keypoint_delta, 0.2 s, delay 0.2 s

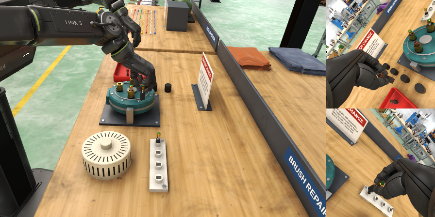R -36 360 633, 2 100 0, 100 -2 6, 4, tips 12 31 104, 19 47 105, 5 48 105, -8 34 51, -18 33 47. L -107 357 981, 2 100 -1, -93 2 36, 4, tips 13 -30 105, 20 -45 105, 5 -46 106, -8 -34 52, -18 -33 48. Base. Camera 1435, 4 56 83, 100 -7 0

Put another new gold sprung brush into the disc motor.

R461500563507500497495500510t500502499i500499499m500498499r500500500l500500500 L513535604509501497501500501t500499499i499501500m500502499r499500501l500500500 B500500500
